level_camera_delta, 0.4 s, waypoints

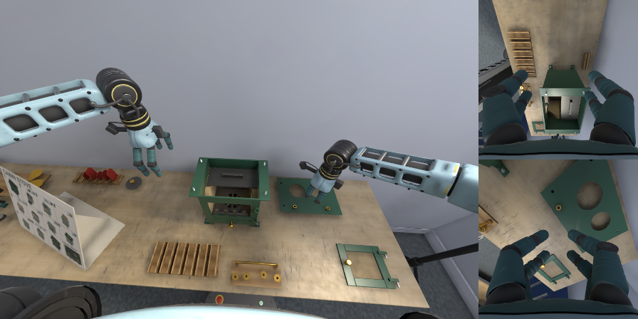R 283 580 317, 0 100 0, 61 0 79, 27, tips 19 -21 131, 19 22 131, -19 22 131, -19 -22 131. L -245 399 338, 1 100 0, 6 0 100, 88, tips 18 52 131, 19 -52 131, -19 -52 131, -19 52 131. Base. Camera 784, 0 77 64, 100 0 0

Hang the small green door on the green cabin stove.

R498541502500433500501t500500500i500499500m500499500r500500500 L500500500500500500499t500500500i500500500m500500500r500500500
